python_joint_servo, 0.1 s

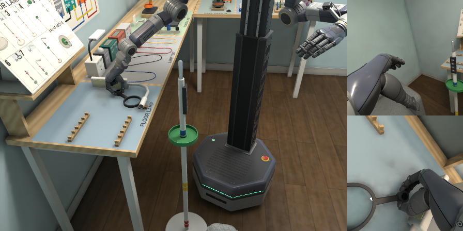R joints 68 26 -57 47 6 -39 36, 429 -489 840, -10 12 -99, 64 -75 -16, 22, tips 15 26 124, 24 62 125, 7 63 125, -10 40 61, -21 40 56. L joints 5 -22 61 111 91 -92 -56, 287 307 1149, 40 -50 -77, -86 9 -50, 96, tips 15 12 123, 21 -106 124, 4 -106 125, -13 -107 122, -28 -104 102. Torso joints 833. Base. Camera 1308 442 1604, -66 -45 -60, -53 84 -5
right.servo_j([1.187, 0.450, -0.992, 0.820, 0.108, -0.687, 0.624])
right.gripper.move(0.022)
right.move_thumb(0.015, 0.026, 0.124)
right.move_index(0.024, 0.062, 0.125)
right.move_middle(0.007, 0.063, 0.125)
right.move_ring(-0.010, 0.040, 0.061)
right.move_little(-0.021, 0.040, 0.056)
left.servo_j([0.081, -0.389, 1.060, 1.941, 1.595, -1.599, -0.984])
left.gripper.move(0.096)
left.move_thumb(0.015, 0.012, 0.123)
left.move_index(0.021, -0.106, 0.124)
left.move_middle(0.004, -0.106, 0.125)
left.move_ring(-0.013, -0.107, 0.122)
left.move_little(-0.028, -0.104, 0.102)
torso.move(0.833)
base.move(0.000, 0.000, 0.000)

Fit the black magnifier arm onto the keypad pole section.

right.servo_j([1.218, 0.433, -0.991, 0.896, 0.098, -0.745, 0.606])
right.gripper.move(0.007)
right.move_thumb(0.018, 0.055, 0.114)
right.move_index(0.022, 0.048, 0.120)
right.move_middle(0.006, 0.049, 0.119)
right.move_ring(-0.010, 0.040, 0.058)
right.move_little(-0.021, 0.040, 0.054)
left.servo_j([0.081, -0.388, 1.061, 1.940, 1.595, -1.600, -0.984])
